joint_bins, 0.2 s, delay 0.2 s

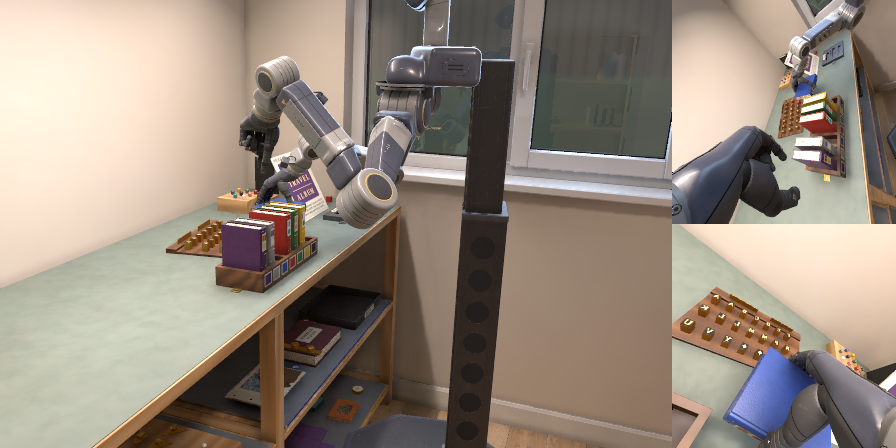R joints 50 37 -81 103 8 -84 55, 499 -173 95, 0 1 -100, 96 -27 -1, 96, tips 14 -14 122, 22 111 121, 4 105 126, -12 106 121, -28 105 102. L joints 79 65 -48 110 99 -100 -38, 384 300 326, 14 1 -99, -47 88 -6, 25, tips 15 -19 124, 15 -75 125, 7 -43 74, -10 -40 66, -21 -39 60. Torso joints 677. Base. Camera -56 1622 590, 19 -94 -28, -98 -20 2

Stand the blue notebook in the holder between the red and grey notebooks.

129 128 127 127 128 129 128 244 128 128 128 128 128 128 128 128 128 128 128 128 128 128 128 129 127 127 129 127 128 128 68 128 128 128 128 128 128 128 128 128 128 128 128 128 128 128 143 128 128 128
